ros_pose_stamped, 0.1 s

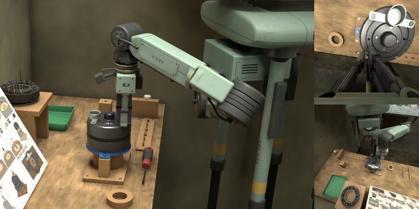R 533 50 180, 0 0 -100, -25 -97 0, 8. Base. Camera 954 1372 768, -34 -87 -36, -94 34 6
pose: {position: {x: 0.5325, y: 0.0505, z: 0.1801}, orientation: {x: -0.992, y: 0.124, z: -0.001, w: 0.001}}
gripper: {position: 0.0080}
base: {forward: 0.0000, left: 0.0000, turn_left: 0.000}

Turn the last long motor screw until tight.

pose: {position: {x: 0.5343, y: 0.0528, z: 0.1791}, orientation: {x: -0.933, y: 0.359, z: 0.000, w: 0.000}}
gripper: {position: 0.0069}
